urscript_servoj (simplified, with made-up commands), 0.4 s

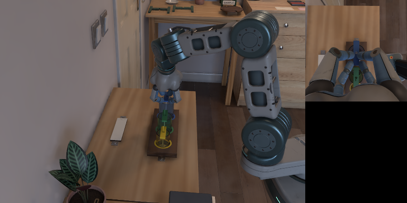R joints -9 42 9 110 34 45 172, 465 -305 125, -6 -43 -90, -61 73 -31, 24, tips 0 -19 156, 17 0 155, 0 24 157, -23 0 157. Torso joints 513. Base. Camera 571 705 714, -5 -85 -52, -100 5 0
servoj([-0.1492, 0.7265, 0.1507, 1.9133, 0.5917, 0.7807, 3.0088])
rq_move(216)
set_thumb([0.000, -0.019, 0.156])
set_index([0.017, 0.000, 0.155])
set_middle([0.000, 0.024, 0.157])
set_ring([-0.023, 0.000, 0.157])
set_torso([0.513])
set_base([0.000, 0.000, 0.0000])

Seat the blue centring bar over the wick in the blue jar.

servoj([-0.2537, 0.8735, 0.2099, 1.8865, 0.5548, 0.7400, 3.0098])
rq_move(240)
set_middle([0.000, 0.020, 0.155])
set_ring([-0.019, 0.000, 0.155])
set_base([0.000, 0.000, -0.0004])
